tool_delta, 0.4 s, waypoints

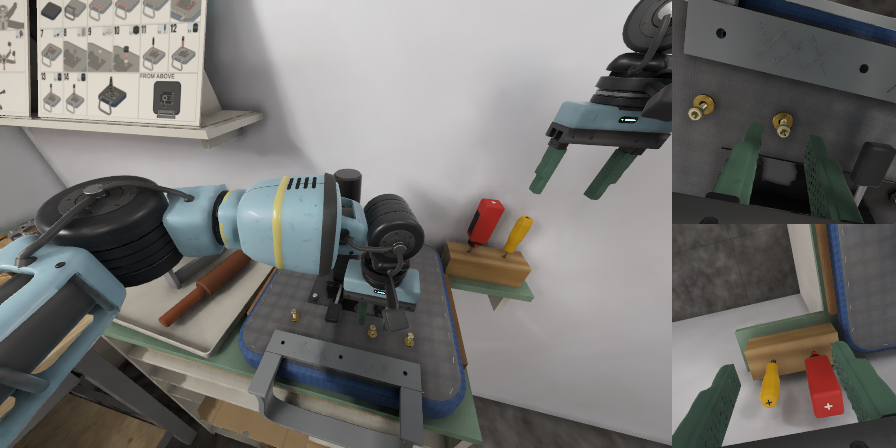R 375 161 332, -1 100 1, -97 -1 23, 70. L 70 381 237, -1 100 -1, -97 0 23, 32. Base. Head 0 35. Camera 486, 0 57 82, 100 0 0

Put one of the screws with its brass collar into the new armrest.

L499499539501500500500 B500500500
